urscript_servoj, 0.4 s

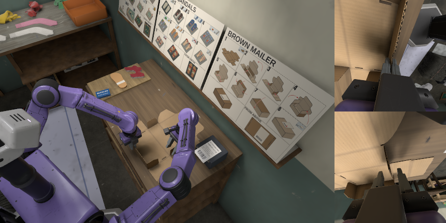R joints 104 18 60 56 -5 -118 86, 555 -134 878, -43 12 -89, -26 -96 0, 39. L joints 140 1 37 102 -14 -60 -39, 447 37 870, -4 2 -100, -97 26 4, 7. Torso joints 655. Base. Camera 110 -479 1884, 48 40 -78, 63 -78 -1
servoj([1.8129, 0.3075, 1.0521, 0.9697, -0.0890, -2.0605, 1.4934]) # right
rq_move(148) # right
servoj([2.4472, 0.0195, 0.6416, 1.7838, -0.2403, -1.0459, -0.6741]) # left
rq_move(236) # left
set_torso([0.655])
set_base([0.000, 0.000, 0.0000])

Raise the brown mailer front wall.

servoj([1.7931, 0.2608, 1.0438, 0.8612, -0.1713, -2.0144, 1.4145]) # right
servoj([2.4267, 0.0188, 0.6434, 1.7579, -0.2184, -1.0768, -0.6783]) # left
rq_move(255) # left
set_base([0.000, 0.000, -0.0003])
